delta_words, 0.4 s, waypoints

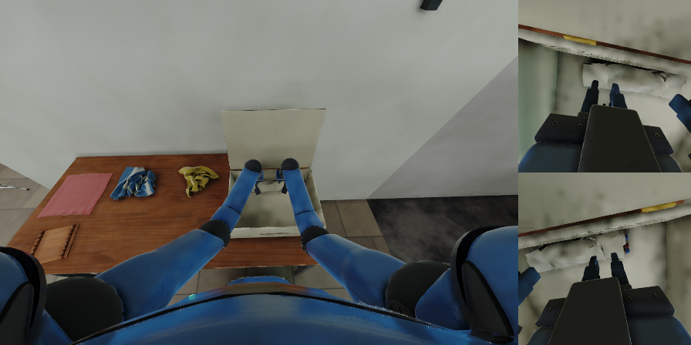R 130 796 535, -1 95 31, 100 0 3, 24. L -28 797 529, -1 95 31, 100 0 4, 24. Base. Camera 901, 0 80 60, 100 0 0

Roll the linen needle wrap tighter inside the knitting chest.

R right 8 up 22 near 17 tipnear 6 L left 7 up 22 near 18 tipnear 6 B500500500
